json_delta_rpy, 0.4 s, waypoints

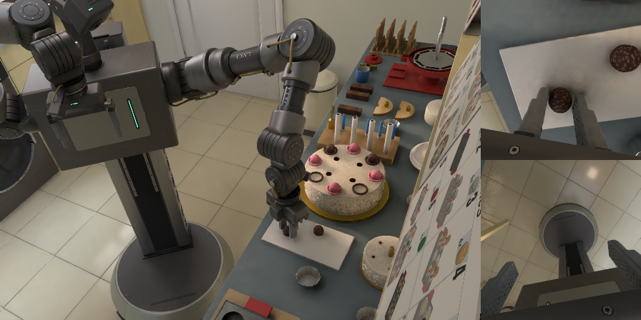R 317 0 1202, 0 0 -100, 0 -100 0, 110. L 448 416 867, 0 0 -100, 91 41 0, 30. Base. Camera 1135 226 1758, -74 10 -66, 22 97 -10

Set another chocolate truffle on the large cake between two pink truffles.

{"right": {"position": {"x": 0.1, "y": 0.0, "z": -0.1}}, "left": {"position": {"x": 0.4, "y": -0.6, "z": -0.6}, "rotation": {"roll": 0.1, "pitch": 0.0, "yaw": 0.0}, "grip": 0.22}}
